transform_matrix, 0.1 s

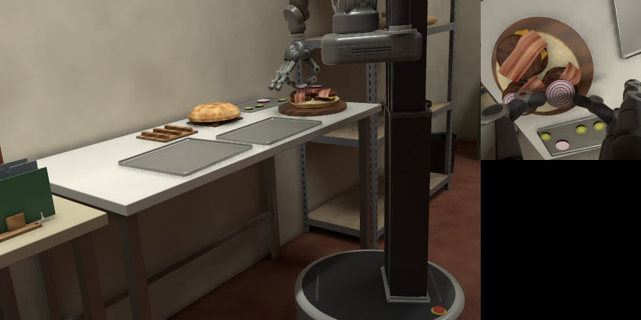R 265 -352 958, 0 0 -100, 83 55 0, 44, tips 0 -37 158, 30 117 164, 0 31 160, -30 115 165. Base. Camera 135 1706 1252, 18 -94 -28, -98 -17 -8
matrix: -0.553 0.833 -0.004 0.265 0.833 0.553 0.004 -0.352 0.006 -0.001 -1.000 0.958; gripper: 0.044; thumb: 0.000 -0.037 0.158; index: 0.030 0.117 0.164; middle: 0.000 0.031 0.160; ring: -0.030 0.115 0.165
base: 0.000 0.000 0.000

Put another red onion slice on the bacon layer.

matrix: -0.555 0.832 -0.004 0.265 0.832 0.555 0.001 -0.352 0.003 -0.002 -1.000 0.943; gripper: 0.041; thumb: 0.000 -0.035 0.158; index: 0.030 0.119 0.162; middle: 0.000 0.028 0.159; ring: -0.030 0.120 0.162
